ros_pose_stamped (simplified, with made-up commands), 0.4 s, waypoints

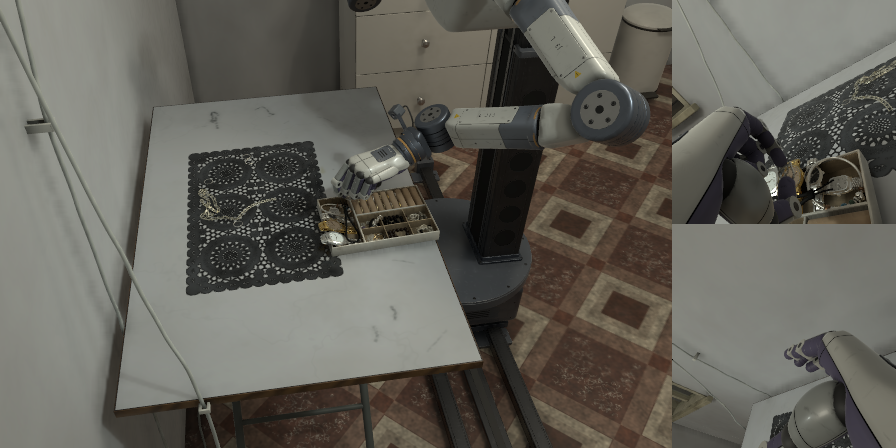R 506 -26 382, 4 99 -11, 99 -6 -13, 96, tips 15 -12 123, 21 106 124, 4 106 125, -13 107 122, -28 104 102. L 372 371 65, 47 12 -88, -82 -32 -48, 4, tips 17 -32 107, 18 -59 109, 7 -45 64, -10 -42 57, -22 -41 52. Base. Camera 499 1326 858, -8 -74 -66, -99 13 -2
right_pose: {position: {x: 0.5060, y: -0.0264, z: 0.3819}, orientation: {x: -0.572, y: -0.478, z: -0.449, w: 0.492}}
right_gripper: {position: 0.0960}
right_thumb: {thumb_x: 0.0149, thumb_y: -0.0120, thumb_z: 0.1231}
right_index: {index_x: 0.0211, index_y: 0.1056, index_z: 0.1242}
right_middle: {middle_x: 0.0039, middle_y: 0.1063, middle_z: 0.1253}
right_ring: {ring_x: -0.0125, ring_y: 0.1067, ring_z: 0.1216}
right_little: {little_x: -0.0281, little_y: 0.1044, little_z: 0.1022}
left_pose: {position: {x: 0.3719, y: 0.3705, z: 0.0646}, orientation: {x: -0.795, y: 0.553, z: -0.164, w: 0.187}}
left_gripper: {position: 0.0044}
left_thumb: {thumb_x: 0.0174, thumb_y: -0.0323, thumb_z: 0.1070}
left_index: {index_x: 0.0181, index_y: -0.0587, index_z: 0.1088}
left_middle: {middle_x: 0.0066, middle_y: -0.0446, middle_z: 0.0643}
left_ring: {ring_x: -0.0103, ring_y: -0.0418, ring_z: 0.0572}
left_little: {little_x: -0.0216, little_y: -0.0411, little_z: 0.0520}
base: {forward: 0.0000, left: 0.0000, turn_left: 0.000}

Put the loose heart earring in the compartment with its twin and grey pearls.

right_pose: {position: {x: 0.5066, y: -0.0264, z: 0.3819}, orientation: {x: -0.572, y: -0.478, z: -0.449, w: 0.492}}
left_pose: {position: {x: 0.2666, y: 0.3984, z: 0.0574}, orientation: {x: -0.760, y: 0.644, z: -0.051, w: 0.068}}
left_gripper: {position: 0.0000}
left_thumb: {thumb_x: 0.0173, thumb_y: -0.0362, thumb_z: 0.1049}
left_index: {index_x: 0.0190, index_y: -0.0531, index_z: 0.1060}
left_middle: {middle_x: 0.0066, middle_y: -0.0444, middle_z: 0.0649}
left_ring: {ring_x: -0.0105, ring_y: -0.0420, ring_z: 0.0570}
left_little: {little_x: -0.0212, little_y: -0.0408, little_z: 0.0523}
